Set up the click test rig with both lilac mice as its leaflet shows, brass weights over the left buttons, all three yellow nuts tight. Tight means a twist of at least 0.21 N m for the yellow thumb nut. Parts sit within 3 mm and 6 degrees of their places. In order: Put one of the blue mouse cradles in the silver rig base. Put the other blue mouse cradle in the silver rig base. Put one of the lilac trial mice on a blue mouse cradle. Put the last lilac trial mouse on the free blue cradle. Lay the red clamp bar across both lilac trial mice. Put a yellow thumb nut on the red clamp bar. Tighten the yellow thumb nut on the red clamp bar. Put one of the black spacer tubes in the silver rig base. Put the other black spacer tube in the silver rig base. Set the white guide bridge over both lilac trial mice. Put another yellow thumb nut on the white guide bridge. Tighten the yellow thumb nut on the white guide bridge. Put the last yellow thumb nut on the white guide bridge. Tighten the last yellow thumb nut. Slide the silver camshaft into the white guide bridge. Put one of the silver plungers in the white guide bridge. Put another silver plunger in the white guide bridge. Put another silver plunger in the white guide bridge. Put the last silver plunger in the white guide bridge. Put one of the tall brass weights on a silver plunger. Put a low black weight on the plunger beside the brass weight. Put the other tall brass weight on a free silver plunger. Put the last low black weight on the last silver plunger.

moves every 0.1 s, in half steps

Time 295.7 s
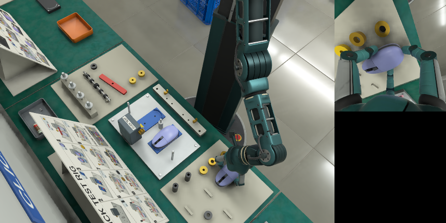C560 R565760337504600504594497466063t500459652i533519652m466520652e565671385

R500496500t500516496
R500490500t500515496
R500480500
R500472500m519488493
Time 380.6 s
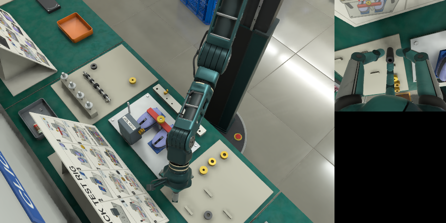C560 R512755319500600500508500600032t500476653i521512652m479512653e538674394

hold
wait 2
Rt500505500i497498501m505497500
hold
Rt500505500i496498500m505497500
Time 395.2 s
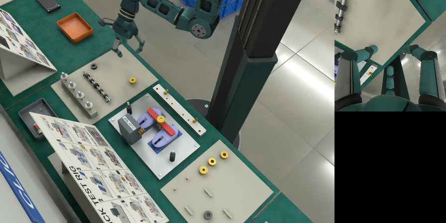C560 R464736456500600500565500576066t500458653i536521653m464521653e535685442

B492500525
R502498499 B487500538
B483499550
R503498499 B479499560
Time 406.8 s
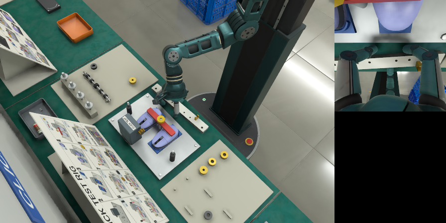C560 R511763405501600500482500598067t500458652i536521652m464521652e568685441

Rt500501500
hold
R501494502
R501486502
R500472500
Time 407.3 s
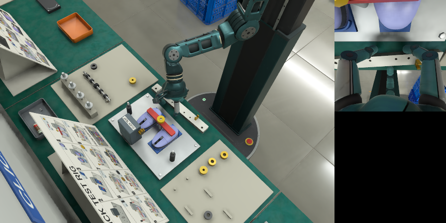C560 R512760405501600500482500598067t500458652i536521652m464521652e569685441

R500454500
R503454500
R503468500
R500484500
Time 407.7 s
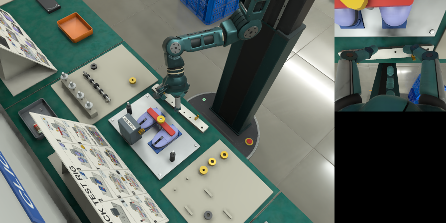C560 R512752405500600500482500598067t500458652i536521652m464521652e571685442

R497494500500498500500
hold
R500500500
hold
hold
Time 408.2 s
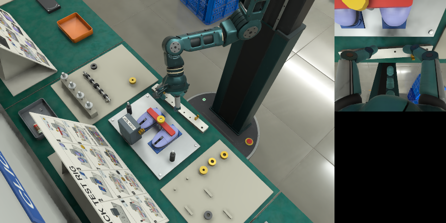C560 R512752405500600500481500598067t500458652i536521652m464521652e570685442

hold
hold
R500500503500494500500
R502498506500490500500
R502498506500490500500
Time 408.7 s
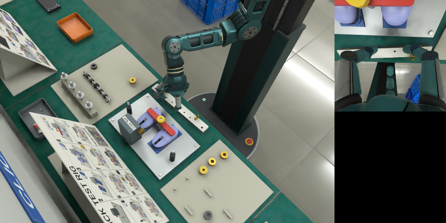C560 R512752406500600500477500597067t500458652i536521652m464521652e570685442

R502500506500492500500
R500500503
hold
hold
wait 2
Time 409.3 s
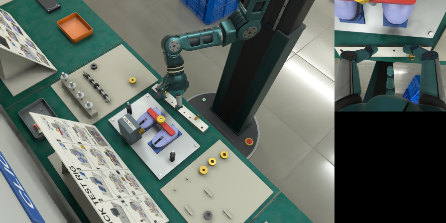C560 R512752406500600500474500597067t500458652i536521652m464521652e570685441

hold
hold
R500514500
R500530500
R500538500
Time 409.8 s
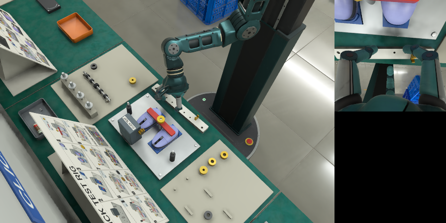C560 R512756406501600500474500597067t500458652i536521652m464521652e569685441

R500540500
R500532500
R500522500
R499514498
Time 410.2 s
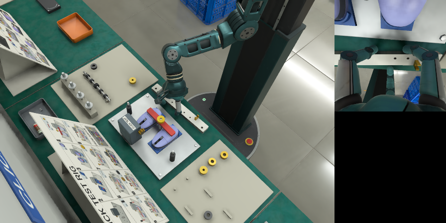C560 R512762406501600500474500597067t500458652i536521652m464521652e568685441

hold
R500502500
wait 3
Rt500505500i496498500m504498500
hold
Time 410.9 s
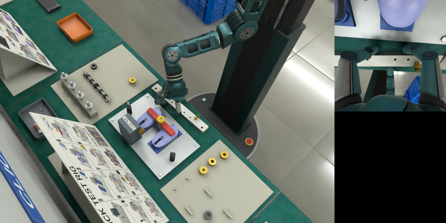C560 R512763406500600500474500597065t500460652i536521652m465520652e567685441

Rt500505500i496498500m504498500
Rt500505500i496498500m504498500
Rt500505500i496498500m504498500
Rt500505500i496498500m504498500
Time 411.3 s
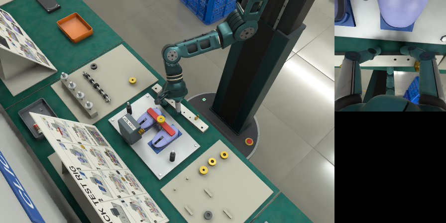C560 R512763406500600500474500597052t500467652i531518652m470517652e567685441

Rt500505500i496498500m504498500
Rt500505500i496498500m499500500
Rt500499500i496498500
Rt500499500i496498500
Ri496498500m501500500
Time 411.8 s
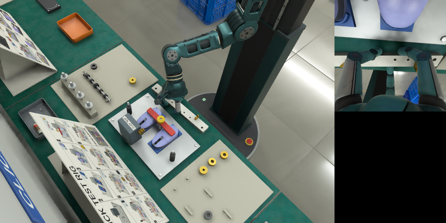C560 R512763406500600500474500597047t500469653i525515653m469518653e567685441

Ri496498500
Ri495497500
hold
Ri494497500
Ri494496499
Ri493496499
R503502500500500500500i492496499
Rt500505498i492496496m506497498
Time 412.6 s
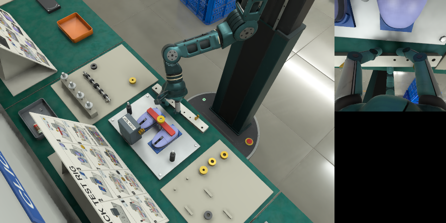C560 R512763406500600500474500596045t500469653i522513654m469518653e567685441

Rt500513496i482490491m517490494
Rt500520492i474485484m526485488
Rt500518492i472484482m529483486
R500498500i475486484
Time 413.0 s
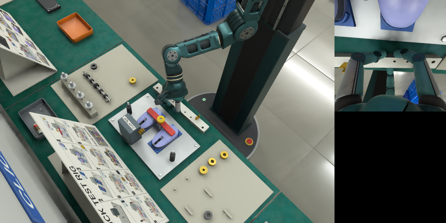C560 R512763406500600500474500596032t500481649i515509651m469518652e567685441

R500494500
R500488500t500510495
R498478501i479488486
R498472501t500508496
